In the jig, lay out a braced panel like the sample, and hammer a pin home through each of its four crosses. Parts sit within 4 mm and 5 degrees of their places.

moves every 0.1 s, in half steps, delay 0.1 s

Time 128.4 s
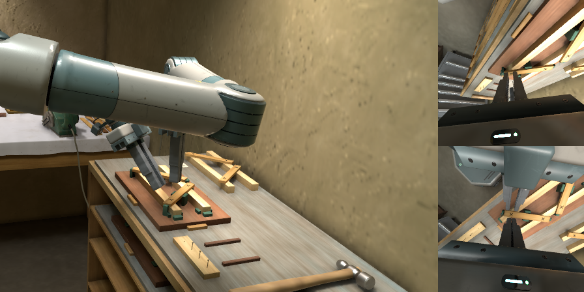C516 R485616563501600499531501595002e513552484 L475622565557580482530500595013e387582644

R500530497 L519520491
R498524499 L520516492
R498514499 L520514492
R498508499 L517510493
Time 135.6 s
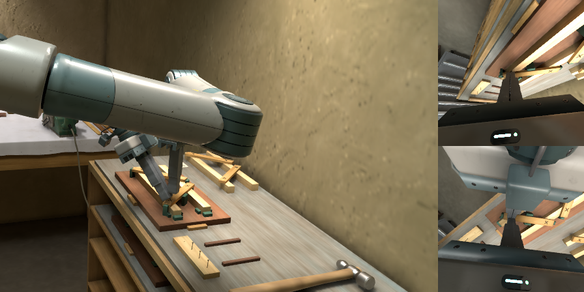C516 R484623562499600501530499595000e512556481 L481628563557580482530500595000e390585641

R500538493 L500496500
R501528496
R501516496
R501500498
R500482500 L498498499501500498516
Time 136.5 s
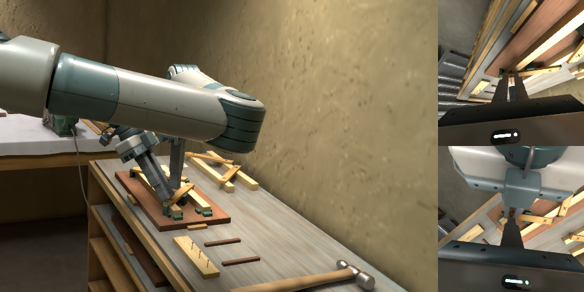C516 R484618563499600500531501595000e513553483 L481628563557580482530500595016e390585641

L494496498
R500488500 L490492500
L481484506
L473476507
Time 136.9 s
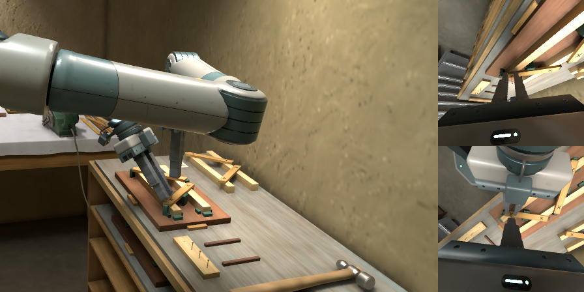C516 R484613563499600500531501595000e513550483 L480627563557580482530500595016e390585641

L473476507
R497498498 L478482504
L486490502
hold
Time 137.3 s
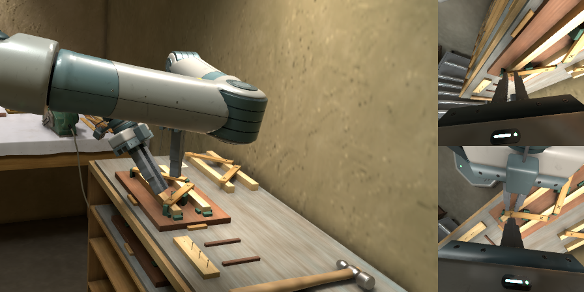C516 R484612563499600500531501595000e513550483 L477624565557580482530500595016e387583643

hold
hold
hold
R503500490500504500514
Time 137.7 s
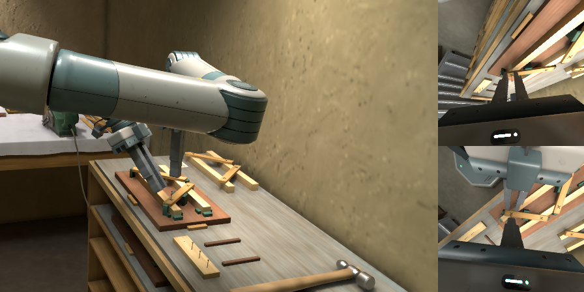C516 R484612563499600500531501595000e513550483 L476623565557580482530500595016e387583644

R505500479500508500500
R512500459500518500500
R519502440500528500500 L500498497
R525502420500536500500
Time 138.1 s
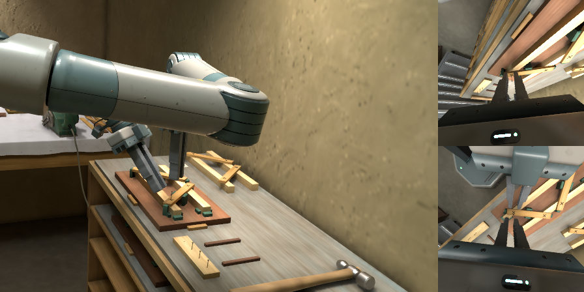C516 R485613559499600500536501593014e514550480 L476623565557580482530500595016e387583644

R531502409500542500500
R532502400500546500500
R533504398498548499500
R533504398498548499500e506500396
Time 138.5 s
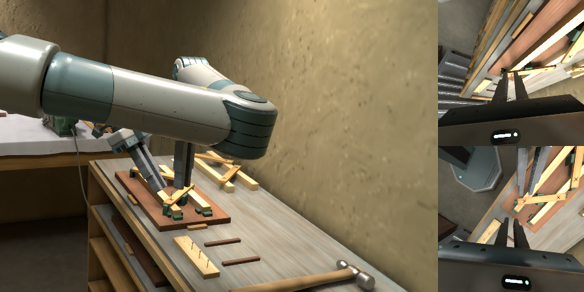C516 R490613545499600500556500583014e516551466 L476623565557580482530500595016e387583644

R533504398498548499500e502496394
R533504398498548499500
R533506398498548499500
R530520403500546500500
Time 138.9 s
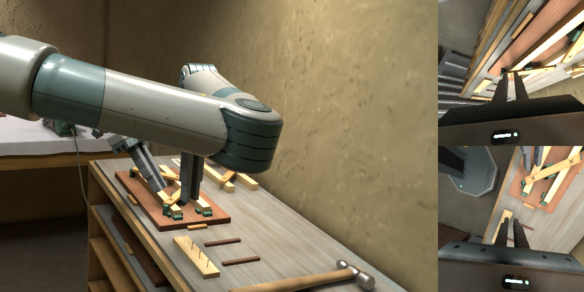C516 R496614529500600500576500565014e517551449 L476623565557580482530500595016e387583644

R527538414500540500500
R517558438500528500500
R508566464
R503560485498508499500
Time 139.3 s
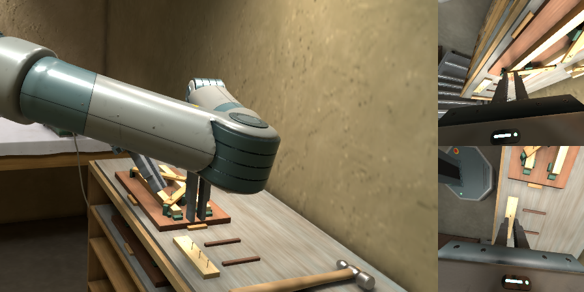C516 R500620516500600500588500548014e514553433 L476623564557580482530500595016e387583644

R501544496
R498526499
R498510499500500500500
hold
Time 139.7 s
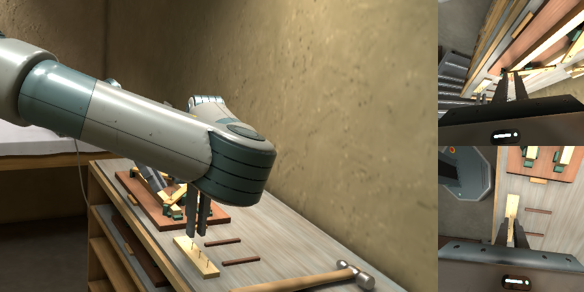C516 R501628515500600499589500546014e513557432 L476623565557580482530500595016e387583644

hold
hold
R497498500
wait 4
R496498502
hold
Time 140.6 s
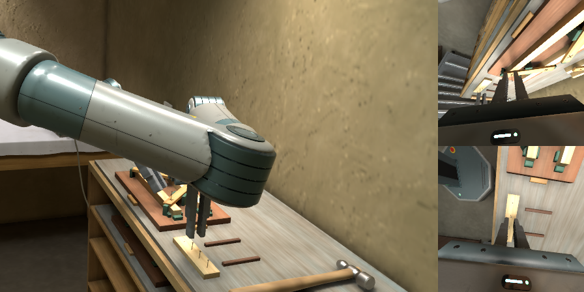C516 R501628515500600499589500546014e513558432 L476623565557580482530500595016e387583644

hold
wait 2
R496502499
R496506499
R496514499
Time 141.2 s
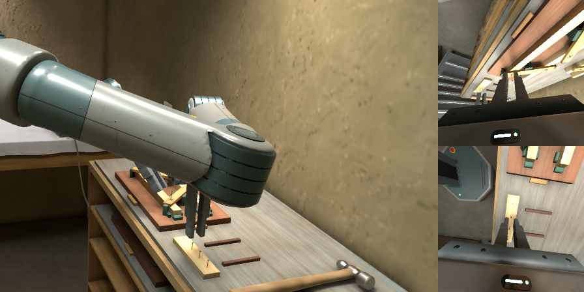C516 R501628515500600499589500546014e513558432 L476623565557580482530500595016e387583644

R496520499
R497524498
R497524498
R498518499
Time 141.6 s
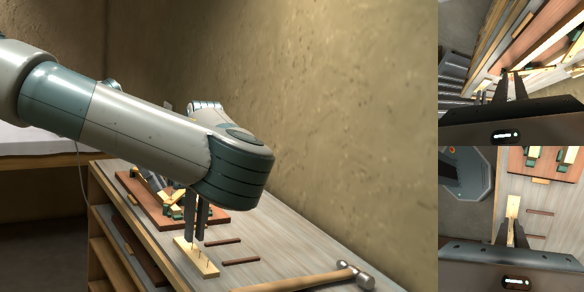C516 R500631515500600499589500546014e513559432 L476623565557580482530500595016e387583644

R498512499
hold
R497502500
hold
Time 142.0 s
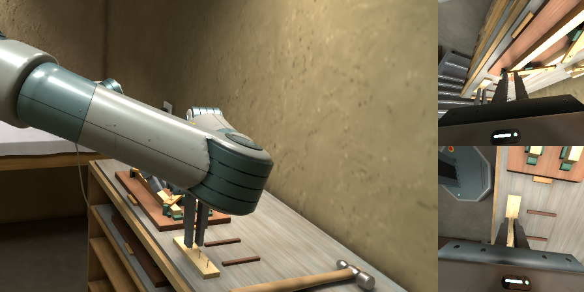C516 R500633515500600499589500546014e512561432 L476623565557580482530500595016e387583644

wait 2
R498498499 L493490500
R500498500 L488480506500500500497
L490468525
R500498500500500500486 L492462549
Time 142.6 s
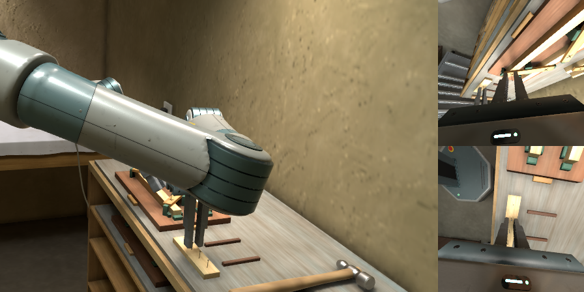C516 R500634515500600499589500546014e512561432 L475622565557580482530500595013e387582644

L507464579
L520472603e449444544
R498494499 L530482617
R498486499 L535490616
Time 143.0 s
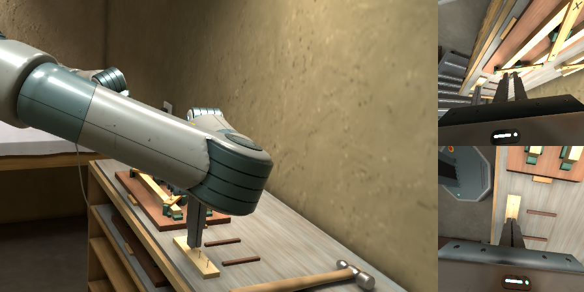C516 R500634515500600499589501546002e512561432 L476617575557580482530500595013e381576649

R498470499 L532508589498500499500
R497450500 L528524557
R497418508500498500500 L520530527
R496394519500494500500e517444532 L513526509
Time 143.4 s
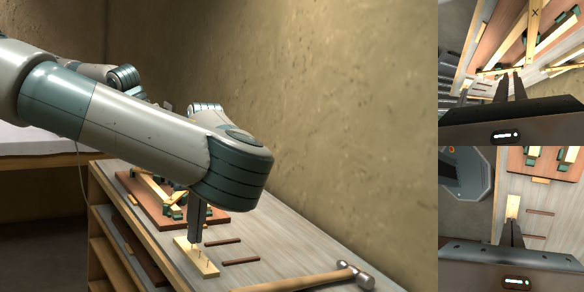C516 R500630515500600500589500546002e513559432 L482618590557580481530501595013e375571653

R491402557500482500500
R486430596500470500500
R483462628500462500500 L500502500
R484482643500456500500
